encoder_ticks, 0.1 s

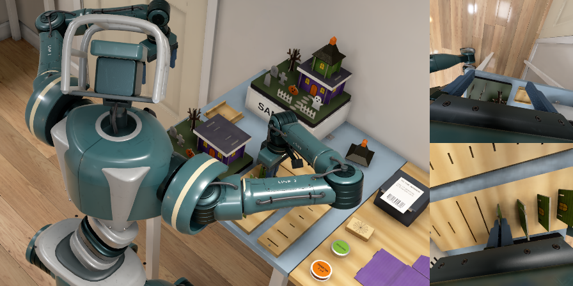R joints 104 53 -114 114 -87 75 -22, 414 -223 44, 0 1 -100, -99 15 0, 2. L joints 93 50 -79 104 95 -102 136, 450 229 162, 0 0 -100, 99 -14 0, 110. Torso joints 328. Base. Camera -681 -666 1320, 61 36 -71, 58 -81 9
3228,2645,754,3344,1057,2899,1794,2,3111,2620,1144,3228,3134,884,3599,110,328,0,0,2048

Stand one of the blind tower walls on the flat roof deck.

3235,2647,758,3345,1064,2906,1793,0,3111,2620,1144,3229,3134,884,3599,110,328,0,0,2048
